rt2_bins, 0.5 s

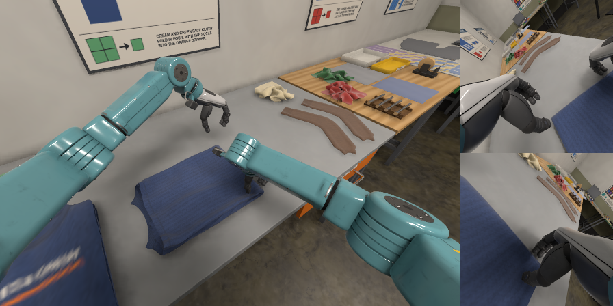R 555 38 838, -9 6 -99, 84 -54 -10, 46, tips 15 16 124, 21 77 126, 4 77 125. L 668 199 963, 0 0 -100, -78 63 0, 46, tips 15 -17 125, 21 -77 126, 4 -77 126. Base. Head 14 43. Camera 158 20 1341, 71 18 -68, 25 -97 0

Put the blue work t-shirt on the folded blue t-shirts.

0 128 128 128 128 128 128 139 128 128 128 128 128 128 128 128 128 135 123 91 134 135 128 133 128 128 128 128 128 128 128 128 128 128 128 128 128 128
